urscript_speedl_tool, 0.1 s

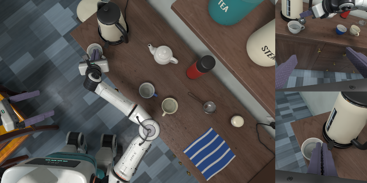R -209 989 300, -10 70 71, 99 0 14, 3. L -407 865 34, 70 62 36, 66 -38 -64, 128. Camera 1962, 0 100 10, 100 0 0

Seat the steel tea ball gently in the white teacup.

speedl(in_tool([0.031, -0.061, 0.061, 0.11, -0.01, 0.00]), a=5) # right
rq_move(255) # right
speedl(in_tool([0.000, 0.000, 0.000, 0.00, 0.00, 0.00]), a=5) # left
rq_move(0) # left
